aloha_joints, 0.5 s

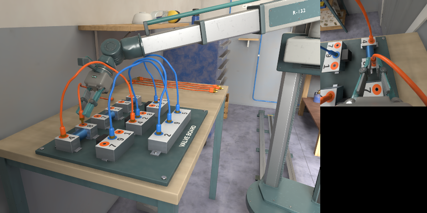R joints 46 78 184 183 45 -58 -75, 770 -554 89, 70 13 -70, 18 -98 0, 12. Torso joints 698. Base. Camera 1192 42 355, -76 -55 -34, -59 81 0
[0.806, 1.363, 0.184, 0.183, 0.781, -1.013, -1.301, 0.12, 0.698, 0.000, 0.000, 0.000]

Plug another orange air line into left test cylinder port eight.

[0.806, 1.346, 0.186, 0.185, 0.783, -1.003, -1.310, 0.00, 0.698, 0.000, 0.000, 0.000]
